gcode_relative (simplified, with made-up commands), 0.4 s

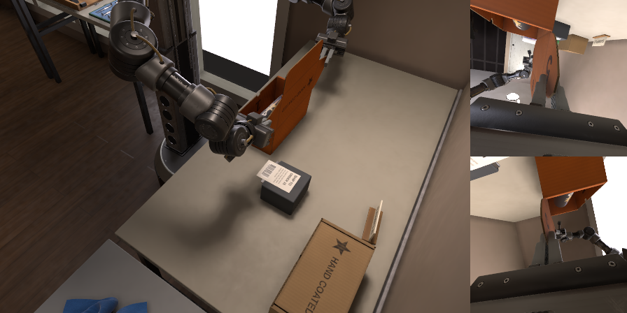R 534 -318 214, 2 90 -43, -100 2 1, 2. L 544 73 208, 17 -97 -17, 99 17 0, 10. Base. Camera 840 -955 884, -35 54 -76, 83 55 1

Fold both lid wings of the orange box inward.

T1 G91 G1 X-21.4 Y4.1 Z-1.0 A0.0 B-0.2 C-15.7 S4.6
T2 G91 G1 X-18.4 Y-2.7 Z0.3 A0.1 B-0.1 C15.0 S9.8
